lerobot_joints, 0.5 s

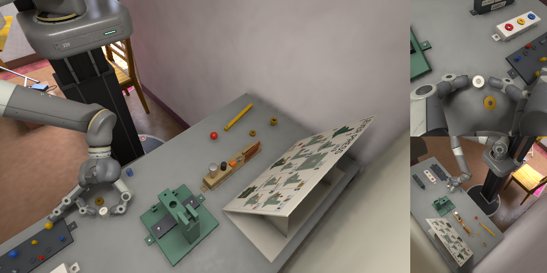R joints 54 83 29 129 39 -90 78, 482 -177 20, 56 -41 -72, -54 -84 7, 38, tips 0 -32 158, 30 125 157, 0 29 160, -30 125 157. Torso joints 913. Camera 860 -82 667, -51 39 -76, 61 79 0
{"j1.pos": 53.9, "j2.pos": 83.1, "j3.pos": 29.0, "j4.pos": 129.1, "j5.pos": 38.6, "j6.pos": -89.8, "j7.pos": 78.1, "grip.pos": 25, "thumb_x.pos": 0.0, "thumb_y.pos": -31.9, "thumb_z.pos": 158.0, "index_x.pos": 30.3, "index_y.pos": 124.6, "index_z.pos": 157.0, "middle_x.pos": 0.0, "middle_y.pos": 29.4, "middle_z.pos": 159.9, "ring_x.pos": -30.3, "ring_y.pos": 124.6, "ring_z.pos": 156.9, "t1.pos": 913.1}

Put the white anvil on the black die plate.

{"j1.pos": 53.9, "j2.pos": 83.1, "j3.pos": 29.0, "j4.pos": 129.0, "j5.pos": 38.4, "j6.pos": -89.4, "j7.pos": 78.0, "grip.pos": 18, "thumb_x.pos": 0.0, "thumb_y.pos": -26.9, "thumb_z.pos": 158.1, "index_x.pos": 30.3, "index_y.pos": 125.1, "index_z.pos": 157.2, "middle_x.pos": 0.0, "middle_y.pos": 24.5, "middle_z.pos": 159.9, "ring_x.pos": -30.3, "ring_y.pos": 125.1, "ring_z.pos": 157.2, "t1.pos": 913.1}
